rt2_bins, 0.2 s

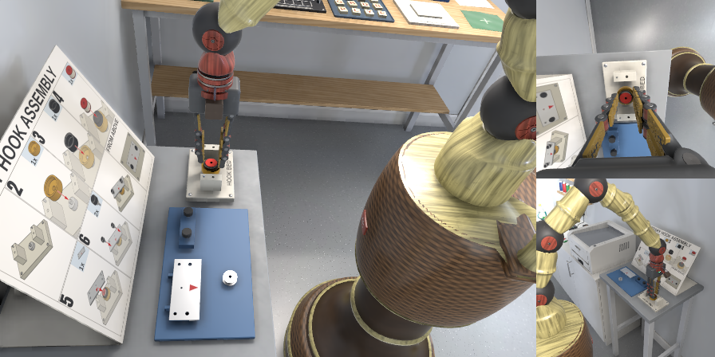R 579 7 66, 0 0 -100, -98 -18 0, 30. Camera 478 633 658, -3 -70 -71, -99 -9 13

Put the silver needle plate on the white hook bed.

0 127 143 140 128 128 128 141
